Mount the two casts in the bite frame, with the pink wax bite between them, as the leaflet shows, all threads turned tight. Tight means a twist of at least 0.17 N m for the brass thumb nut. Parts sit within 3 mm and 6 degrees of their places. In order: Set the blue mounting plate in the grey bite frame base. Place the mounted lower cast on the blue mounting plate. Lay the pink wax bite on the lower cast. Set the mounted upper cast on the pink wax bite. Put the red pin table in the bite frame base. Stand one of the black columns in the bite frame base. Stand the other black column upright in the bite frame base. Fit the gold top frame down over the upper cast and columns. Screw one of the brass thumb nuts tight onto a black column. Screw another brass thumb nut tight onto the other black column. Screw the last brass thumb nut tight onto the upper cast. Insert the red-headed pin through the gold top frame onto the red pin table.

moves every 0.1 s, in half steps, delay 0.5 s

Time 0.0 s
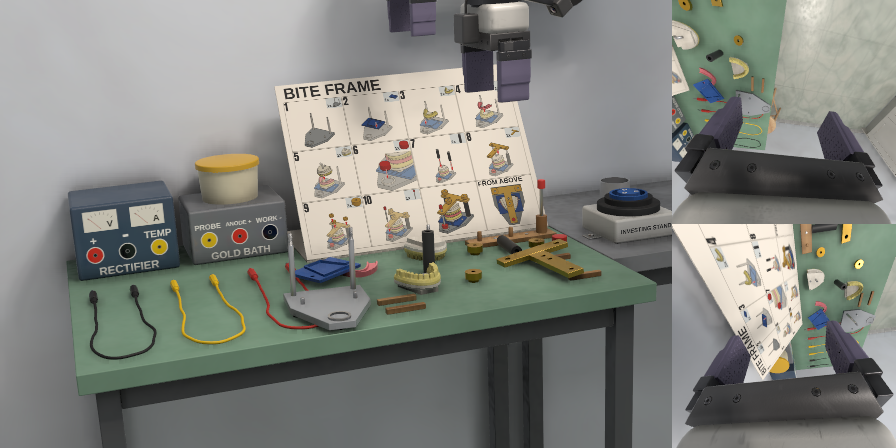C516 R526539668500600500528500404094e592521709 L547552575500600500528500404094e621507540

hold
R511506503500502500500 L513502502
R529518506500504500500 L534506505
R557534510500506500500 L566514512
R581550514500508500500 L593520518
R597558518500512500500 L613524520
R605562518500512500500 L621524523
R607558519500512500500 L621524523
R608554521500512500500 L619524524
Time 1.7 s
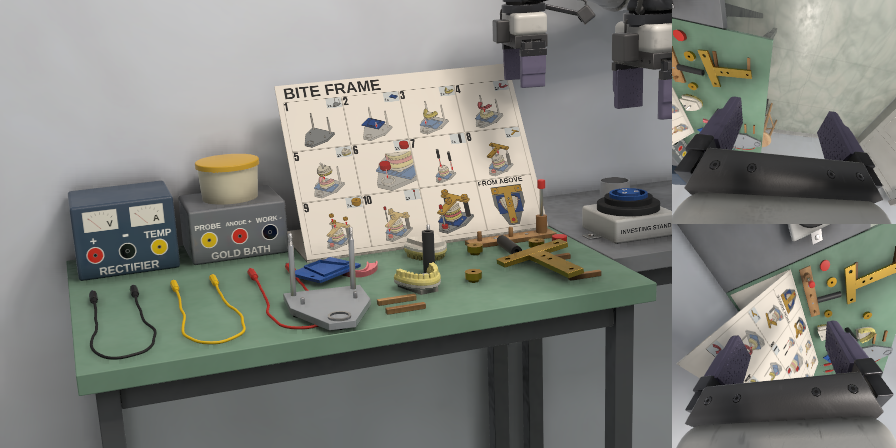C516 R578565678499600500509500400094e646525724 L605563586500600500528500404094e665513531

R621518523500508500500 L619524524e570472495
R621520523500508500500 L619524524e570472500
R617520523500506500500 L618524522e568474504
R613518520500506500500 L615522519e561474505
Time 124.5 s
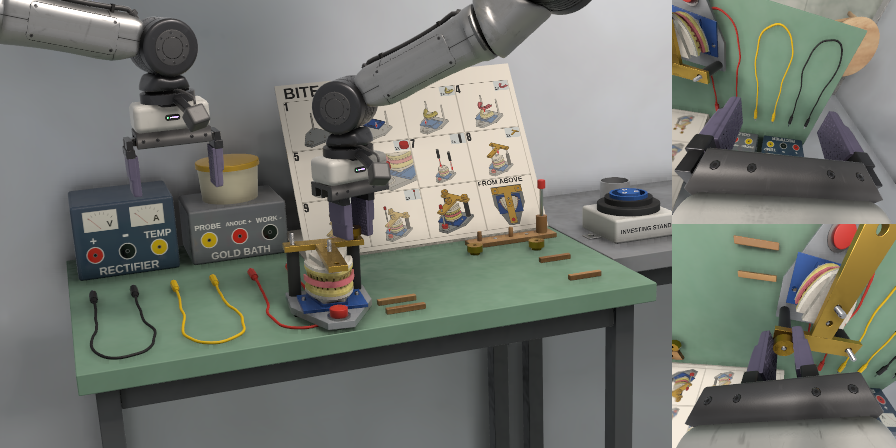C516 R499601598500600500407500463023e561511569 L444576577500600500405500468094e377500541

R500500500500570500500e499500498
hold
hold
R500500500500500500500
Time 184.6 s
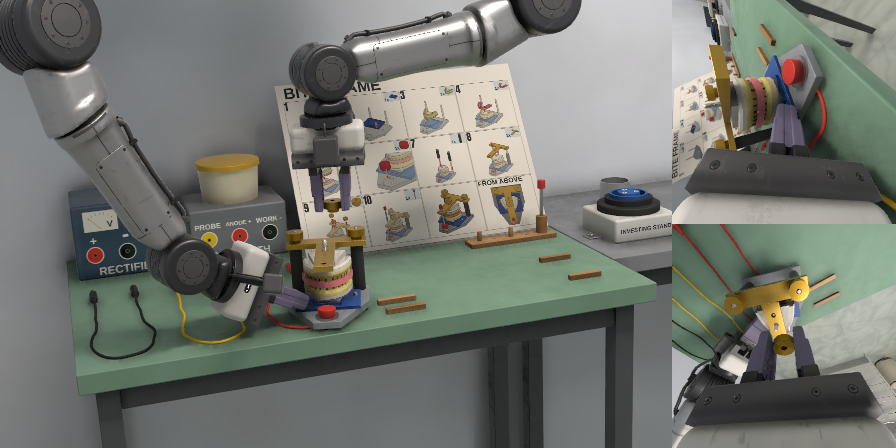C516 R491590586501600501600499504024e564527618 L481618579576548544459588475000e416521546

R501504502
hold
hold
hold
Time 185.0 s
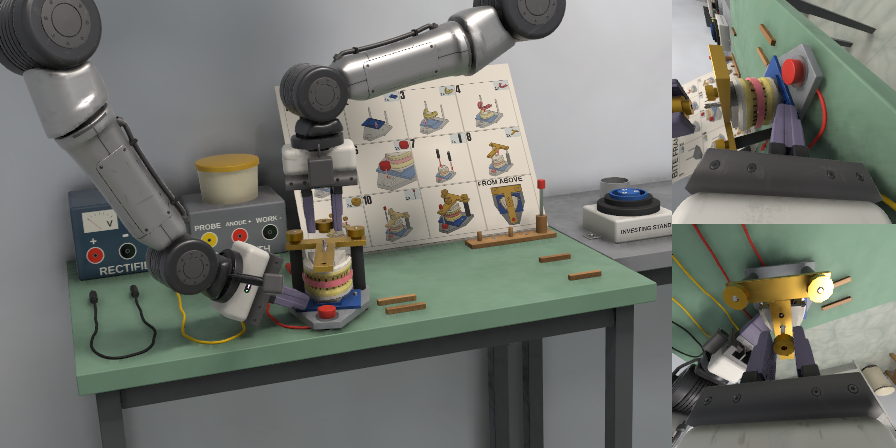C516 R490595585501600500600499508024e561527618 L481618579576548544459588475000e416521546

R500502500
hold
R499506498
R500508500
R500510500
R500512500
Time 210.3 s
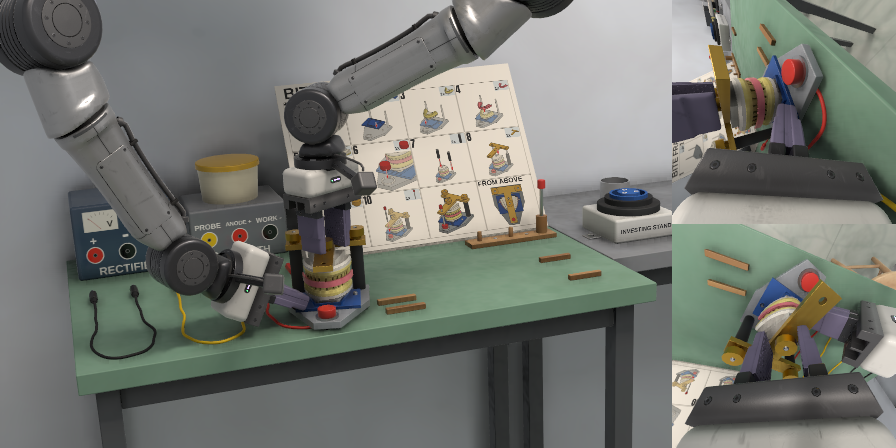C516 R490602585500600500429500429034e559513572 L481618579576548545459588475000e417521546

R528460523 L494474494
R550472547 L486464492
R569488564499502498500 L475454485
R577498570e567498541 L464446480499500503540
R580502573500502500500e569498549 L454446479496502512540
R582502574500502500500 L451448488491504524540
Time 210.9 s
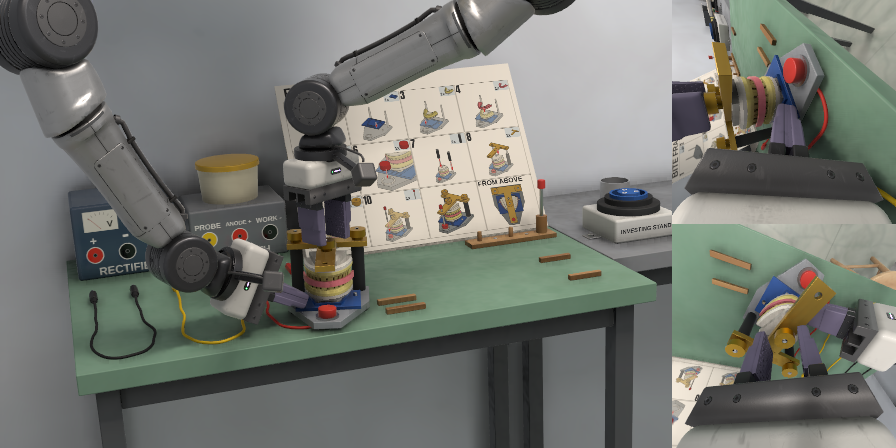C516 R491596585499600500429500429034e563511571 L481616579575549544459587474000e413519544

R578502572 L443454495484506543540
R575500569499502498500 L436458499479508557540
R574500568 L431460502474510565540
R577502570500502500500 L428458501470512567539
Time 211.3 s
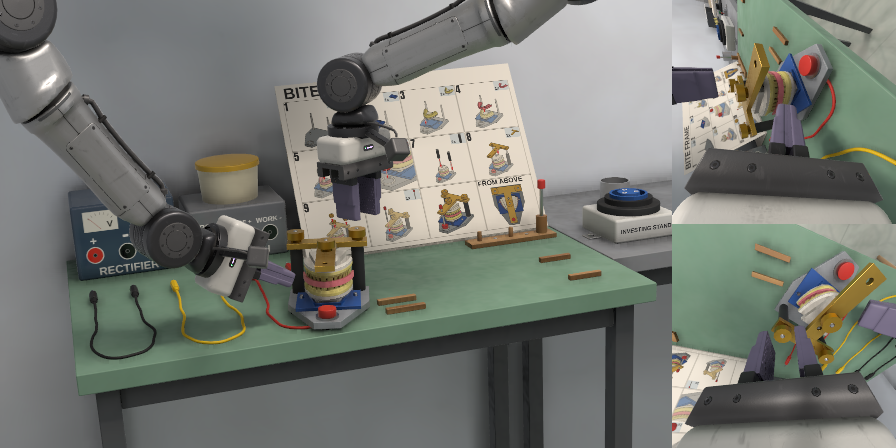C516 R506594599500600500429500430028e577510578 L475606575574551544456586474000e401511536

R580502571500502500500 L426456501468512566500
R581502572499502498500 L426454498468514566500
R580500573499502498500 L438460498470512555500
R581500575498502501500 L455472499477508540500e500512516
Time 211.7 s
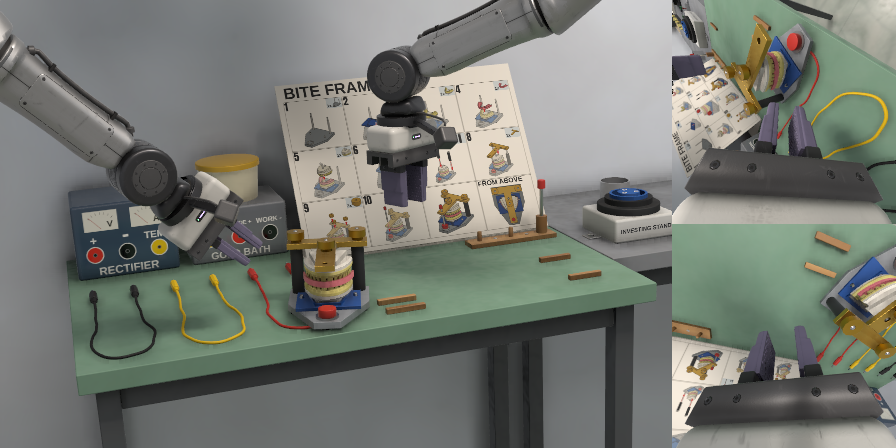C516 R522594614501600499428500431028e590508588 L462596574554578532429563467025e384501534

R583500571498502501500 L475486501486506523500
R583500571499502498500 L491496501
R580500573 L500500500499500503500
R580502573500502500500
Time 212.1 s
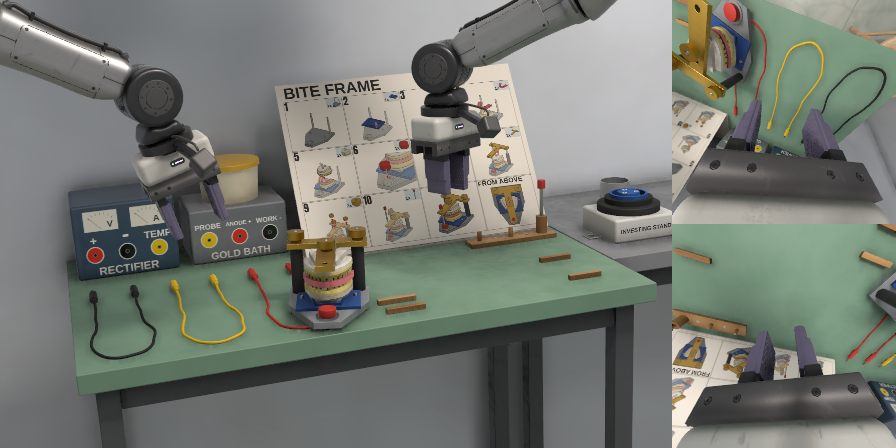C516 R539594629501600498427499432028e602503599 L446586574513599508407515466060e378499538

R577500570500502500500
R571500562
R552502548499502498500
R535506530
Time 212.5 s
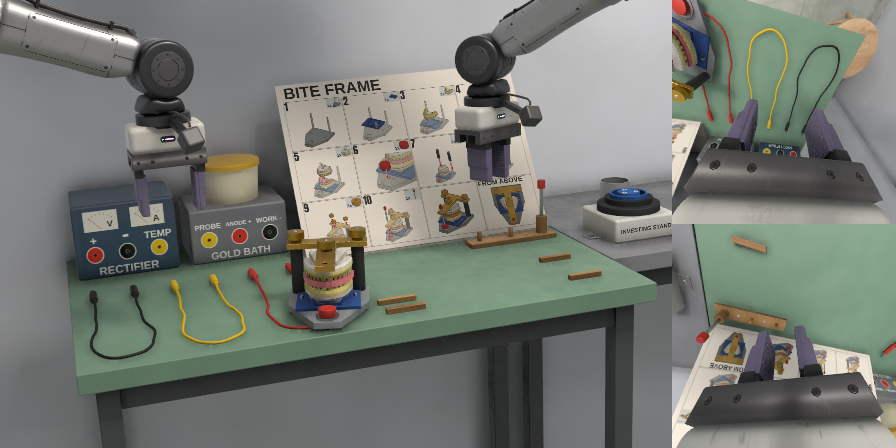C516 R557594645501600497426499433028e611497611 L442583574499600499405499469060e378500540

R518508515
R508510505
R500508500
R497504499
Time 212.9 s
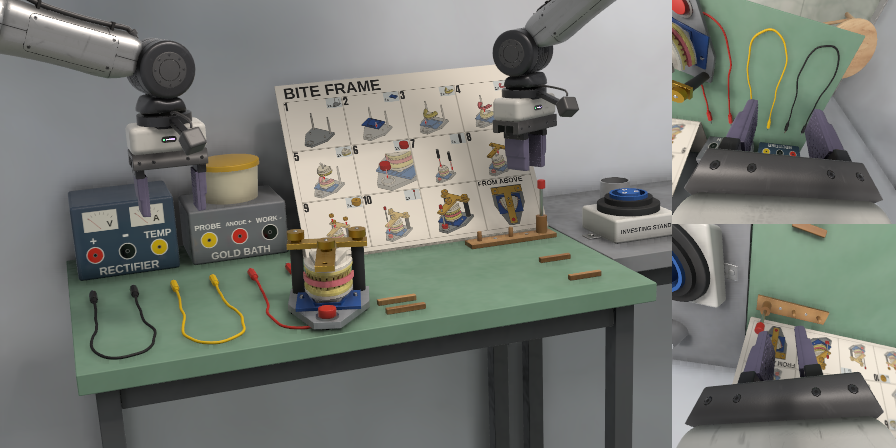C516 R572594659501600497425499434028e616492621 L442583574499600499405498468060e378500540

R500502500
hold
hold
R501514497499500503500
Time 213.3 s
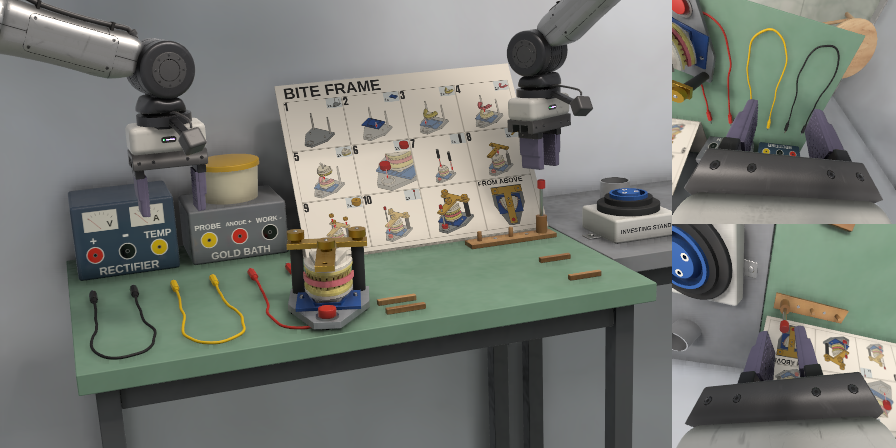C516 R576596662501600497424499434028e616492622 L442583574499600499405498468060e378500540

R501526497500502504500
R501530497502502503500
R501528497
R501524497501500502500
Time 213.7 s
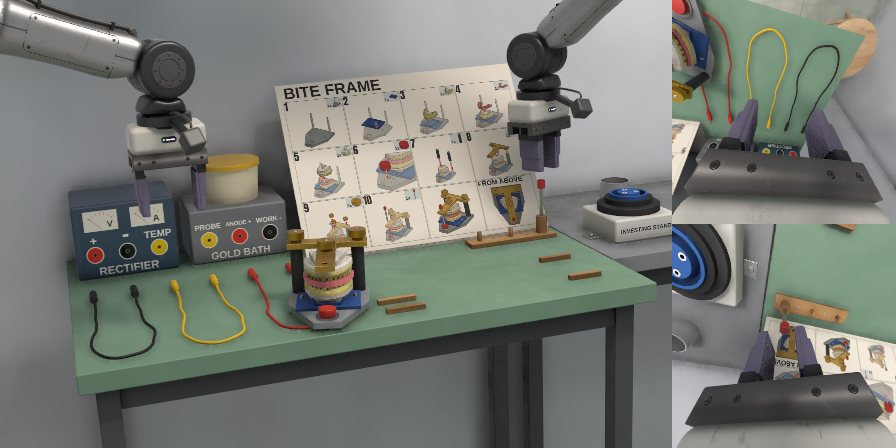C516 R576596662501600497424499434028e616492622 L442583574499600499405498468060e378500540

R500518500
R500510500
hold
hold
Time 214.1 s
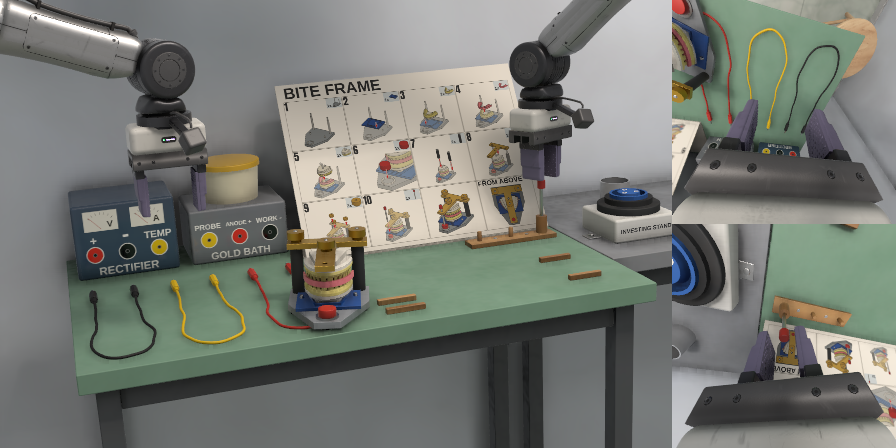C516 R576601662499600497424498435028e613495621 L442583574499600499405498468060e378500540

R500500500500500500480
R500500500
hold
hold
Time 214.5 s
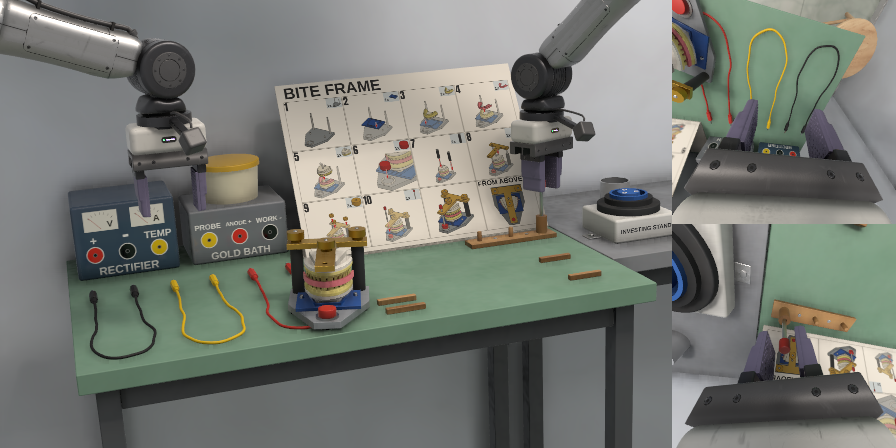C516 R576604661498600498424497435028e612497621 L442583574499600499405498468060e378500540

hold
hold
hold
hold
hold
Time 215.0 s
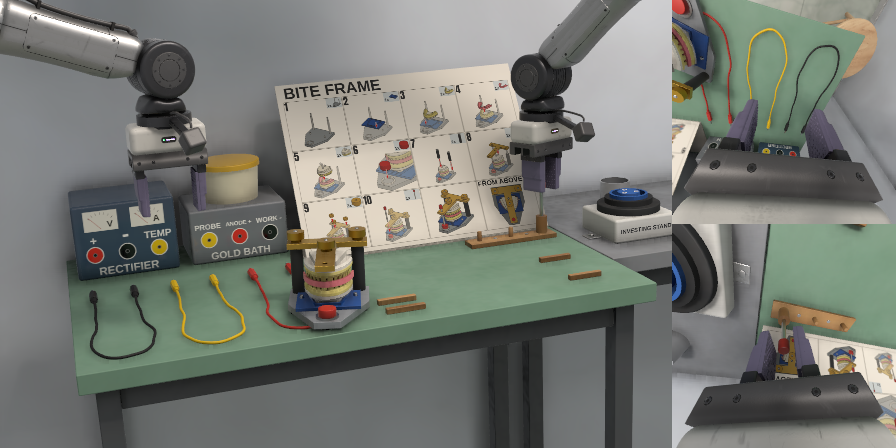C516 R576604661498600498424497435016e612497621 L442583574499600499405498468060e378500540

hold
R500478500
R499456498
R492444491500502500500
R479446477
R455462453500506500500
R434480433500508500500
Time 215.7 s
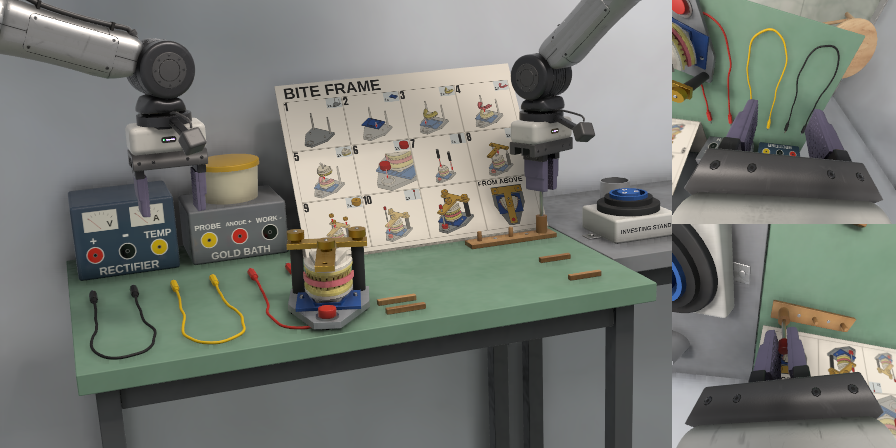C516 R576603661499600498424497435012e613496621 L442583574499600499405498468060e378500540

R420490418500510500500
R421490417502510499500
R424490417502510499500
R423490418500508500500
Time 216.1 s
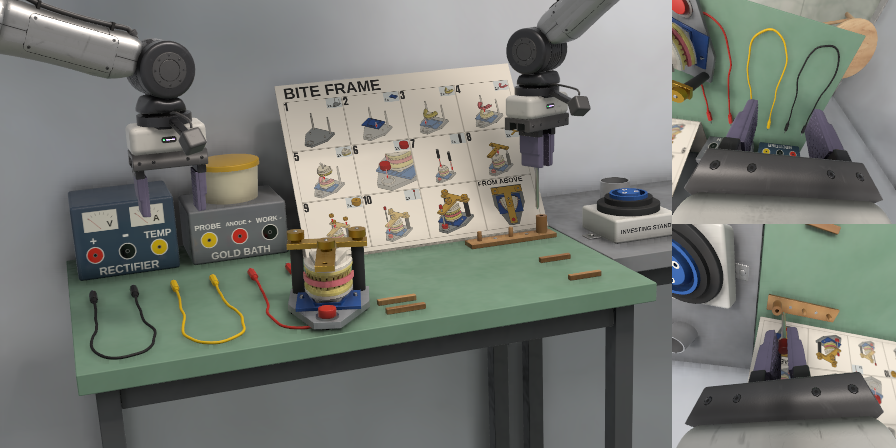C516 R571592656499600498423498437012e617490618 L442583574499600499405499468060e378500540

R421490419500508500500
R423490418500510500500
R424490417500510500500
R423490418502508499500
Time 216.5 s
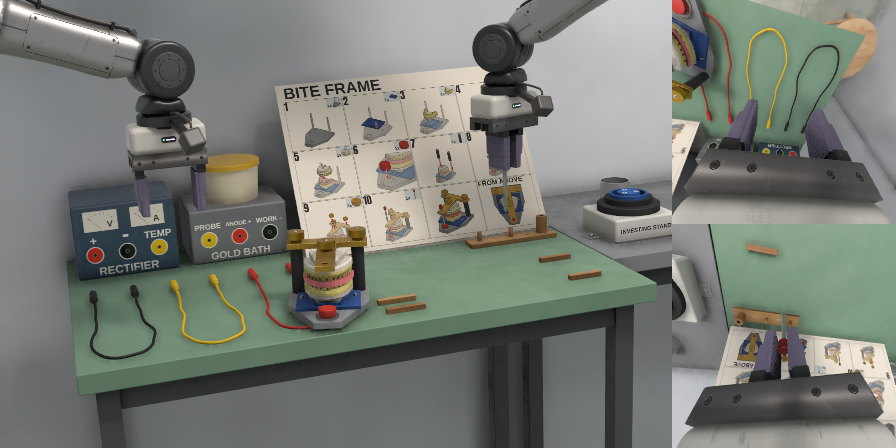C516 R555590639499600499418499443012e611495603 L442583574499600499405498468060e378500540

R423490418502508499500
R423490418500510500500
R423490418500510500500
R423488418500510500500e435496439
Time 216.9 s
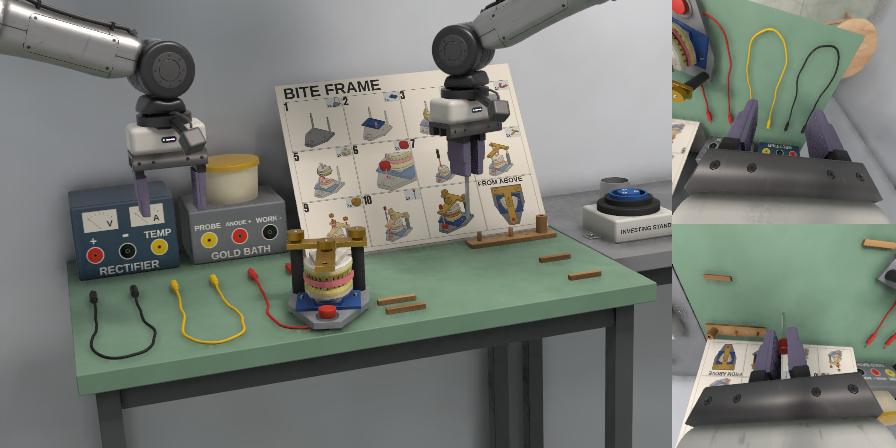C516 R538588621499600499414499448012e600500587 L442583574499600499405498468060e378500540

R423488418500510500500
R423490418500508500500
R423490418500508500500
R424488417502510499500
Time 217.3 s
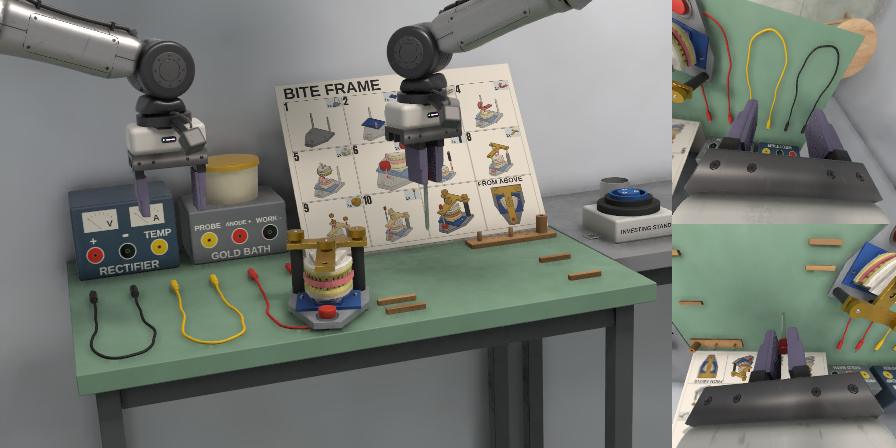C516 R522585604500600500411500454012e586501572 L442583574499600499405498468060e378500540

R427490422502510499500
R434492430500508500500e443486467
R450496448500506500500e460492480
R470500467
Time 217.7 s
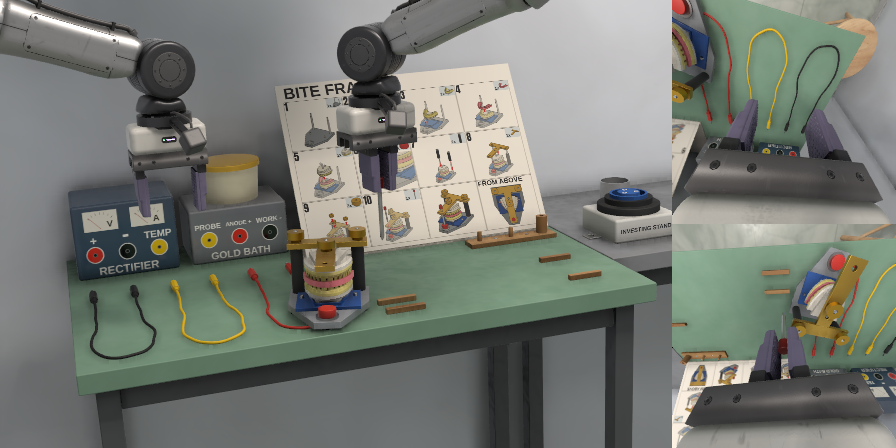C516 R505583587500600500408500460012e572498559 L442583574499600499405498468060e378500540

R485504483
R495508496
hold
R500504500
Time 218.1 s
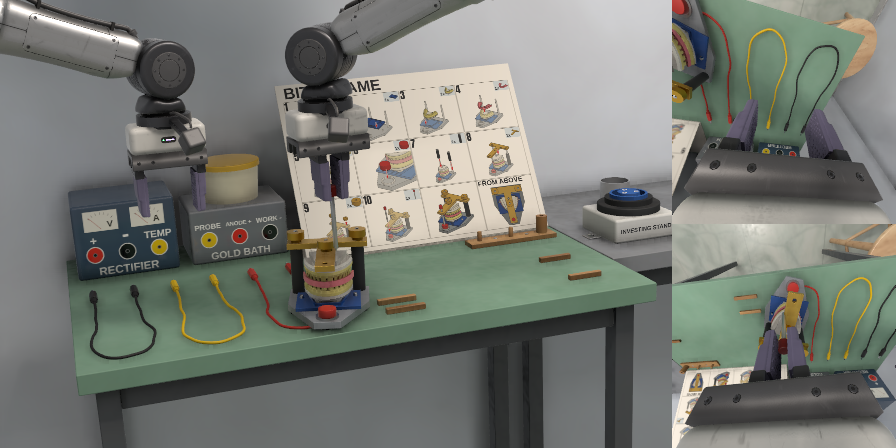C516 R491581572501600501406501466012e559495551 L442583574499600499405498468060e378500540

R502502499
hold
hold
hold
